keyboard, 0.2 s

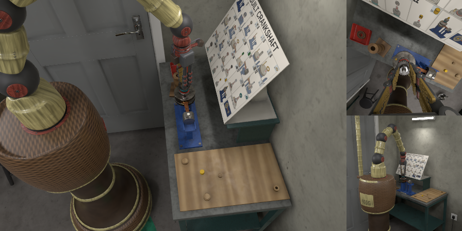R -15 832 761, -1 100 0, 55 0 -84, 31. Base. Camera 1096, -6 82 57, 100 7 0

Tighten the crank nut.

-
